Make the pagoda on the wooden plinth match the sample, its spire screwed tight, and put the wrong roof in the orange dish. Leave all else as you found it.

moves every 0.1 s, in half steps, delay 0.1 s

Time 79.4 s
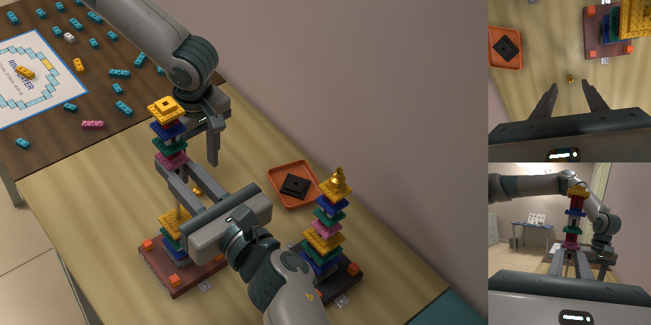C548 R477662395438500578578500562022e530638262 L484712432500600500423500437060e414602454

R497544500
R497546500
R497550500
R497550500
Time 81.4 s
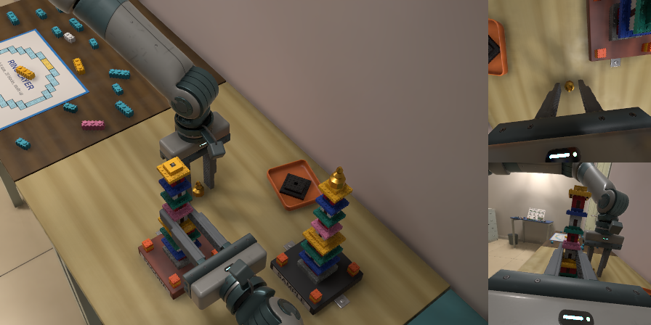C548 R476693395438500578578500562028e528656267 L484728432500600500423500437044e417612454

hold
R499498501
hold
L497498500500500500469
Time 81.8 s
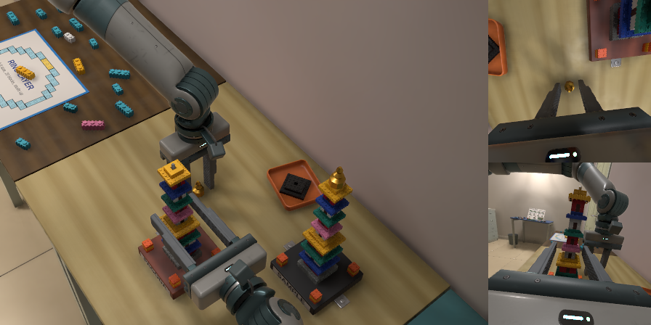C548 R476693395438500578578501562063e528656267 L484728432500600500423500437044e417612454

hold
hold
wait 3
R503498491 L497486500
R513498480 L497472500
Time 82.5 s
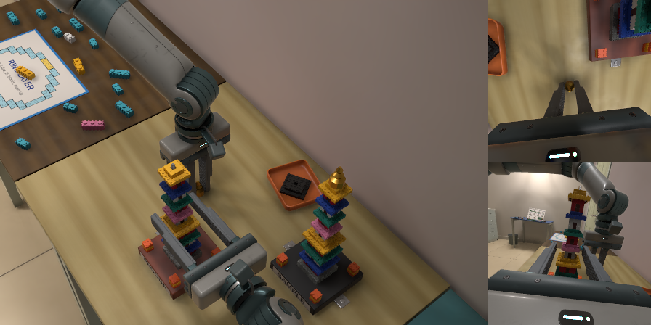C548 R476693396438500578578500562063e528656267 L484728432500600500423500437023e417612454

R528498461 L493446496501498499500e491460497
R543496442e494470456 L488426489e486446498
R558492423 L478404480500496500500e477428498
R567490410 L468390473499494501500e469420498
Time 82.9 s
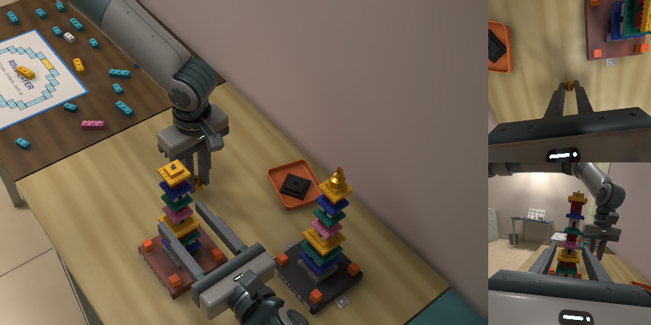C548 R481693390438500578578501562063e527653262 L483721432500600501423501436023e416606454

R565488413 L459382468499492501500
R558488423 L453380462499490501500
R542488443 L453380459500490500500
R530492462 L453380459500490500500e456414489
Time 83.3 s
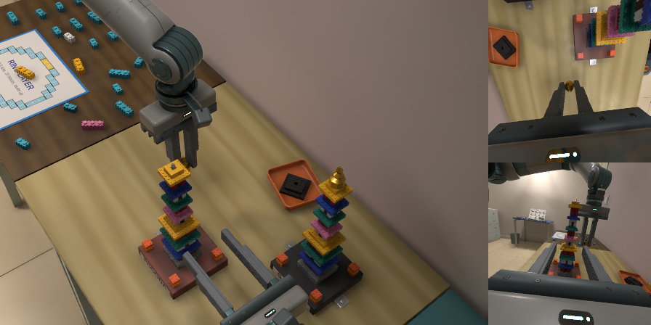C548 R492692375438500579579500562063e524647250 L477702426500600501426501433023e409590453

R513496480 L453382459499490501500e456416483
L455382458499490501500
L461388453499490501500
L477392446499490501500
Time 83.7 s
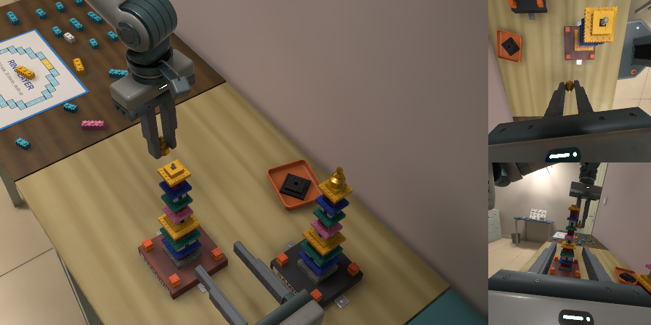C548 R497691370438500578578500562063e523645247 L470681419501600501430501428023e400575451

L499402436499490501500
L521410427499490501500
L541422418500492500500e537464431
L549432415500492500500e545466419
